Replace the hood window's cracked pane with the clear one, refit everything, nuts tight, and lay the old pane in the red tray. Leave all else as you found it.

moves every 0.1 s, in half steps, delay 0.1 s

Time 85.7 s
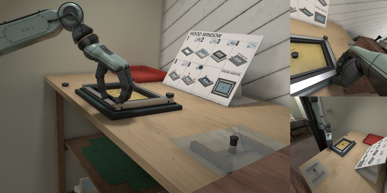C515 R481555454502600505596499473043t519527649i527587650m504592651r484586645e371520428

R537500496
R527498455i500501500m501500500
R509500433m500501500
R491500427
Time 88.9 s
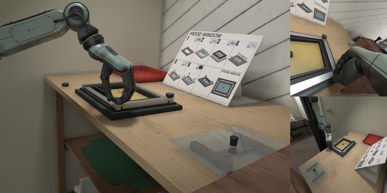C515 R483556449500600500596500474024t519534649i527577650m506576650r484576646e373520428

Rt501504499i500497499m500499499r500495500
Rt501508498i500494498m500499498r500497500
Ri500495499
R500500500500496500500m500498499
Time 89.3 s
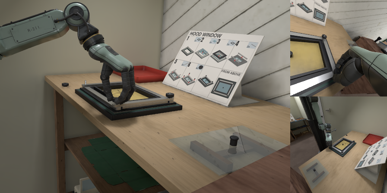C515 R483556449500600500596500474022t520534649i527576650m505575650r484570646e373520428

R500500500500474500500
R498500500500450500500t500505499
R498500500500440500500t500506499i500495499
R500498500500440500500t501507498i500494498
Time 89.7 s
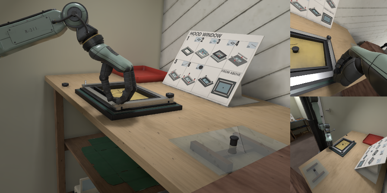C515 R483556449500600500600500493022t519535648i527576650m505575650r484570646e372520428

R500498500502442500500t501508498m500497499
R500500500502440500500
R498500498500438500500
R498498498500438500500
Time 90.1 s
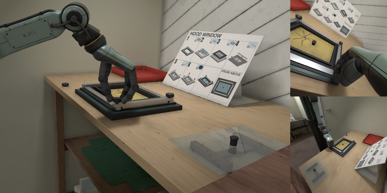C515 R483555449500600500592500539021t519535648i528575650m505575649r484570646e374520427

R500488500500454500500
R500474500500480500500
R495462506
R488456515500500502500
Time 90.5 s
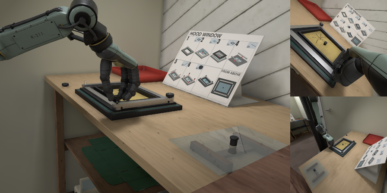C515 R483553449501600500574500567021t519535648i528575650m505575649r484570646e380519426

R474466538
R457484562
R446498577500498500500
R439500582
